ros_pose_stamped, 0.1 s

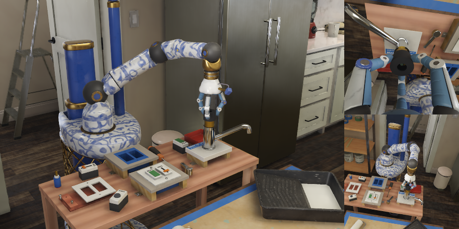R 460 348 202, -1 0 -100, -24 -97 0, 42, tips 0 -29 146, 25 16 146, -25 14 146. Base. Camera 1725 -484 787, -83 43 -36, 46 89 -1
pose: {position: {x: 0.4596, y: 0.3475, z: 0.2020}, orientation: {x: 0.992, y: -0.122, z: -0.005, w: 0.001}}
gripper: {position: 0.0423}
thumb: {thumb_x: 0.0000, thumb_y: -0.0292, thumb_z: 0.1456}
index: {index_x: 0.0254, index_y: 0.0161, index_z: 0.1459}
middle: {middle_x: -0.0245, middle_y: 0.0139, middle_z: 0.1456}
base: {forward: 0.0000, left: 0.0000, turn_left: 0.000}

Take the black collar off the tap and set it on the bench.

pose: {position: {x: 0.4534, y: 0.3586, z: 0.2283}, orientation: {x: 0.995, y: -0.099, z: -0.008, w: -0.002}}
gripper: {position: 0.0277}
thumb: {thumb_x: 0.0000, thumb_y: 0.0027, thumb_z: 0.1296}
index: {index_x: -0.0136, index_y: -0.0076, index_z: 0.1175}
middle: {middle_x: 0.0131, middle_y: -0.0084, middle_z: 0.1186}
base: {forward: -0.0001, left: -0.0001, turn_left: 0.000}
